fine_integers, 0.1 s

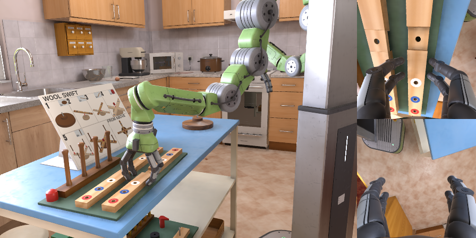R 454 -263 979, 1 3 -100, 97 23 2, 126, tips 18 -74 147, 18 74 147, -18 74 147, -18 -74 147. L 112 678 830, 9 5 -99, -83 -54 -10, 51, tips 18 33 147, 18 -33 147, -18 -33 147, -18 33 147. Base. Camera -664 1077 1209, 80 -56 -22, -58 -81 -3
45399,-26267,97912,-19394,-24620,-466,12610,1842,-7383,14668,1842,7365,14673,-1842,7365,14673,-1842,-7365,14673,11229,67793,83002,-26871,14537,-824,5063,1843,3329,14684,1842,-3333,14669,-1842,-3334,14669,-1842,3321,14689,0,0,0

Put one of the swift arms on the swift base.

45400,-26273,97912,-19401,-24627,-468,12610,1842,-7381,14669,1842,7362,14674,-1842,7362,14675,-1842,-7362,14675,11265,67755,82506,-26826,14526,-793,5071,1843,3330,14688,1842,-3349,14695,-1842,-3350,14695,-1842,3352,14694,4,-8,-2
